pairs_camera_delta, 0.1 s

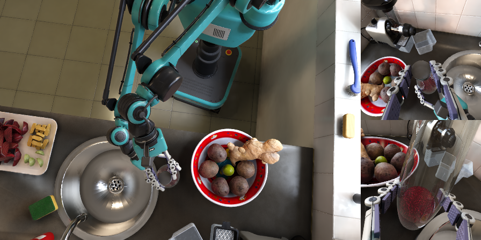R -42 220 927, 68 64 35, -63 76 -16, 85. L -49 173 745, 26 79 56, -93 35 -7, 41. Camera 1073, 0 -20 -98

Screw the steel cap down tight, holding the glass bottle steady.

R: position x=+0 y=+0 z=+0 rotation rx=-0.1 ry=+0.0 rz=-0.1 grip=-10 | L: position x=+1 y=-1 z=+0 rotation rx=+0.0 ry=+2.3 rz=+11.3 grip=-39
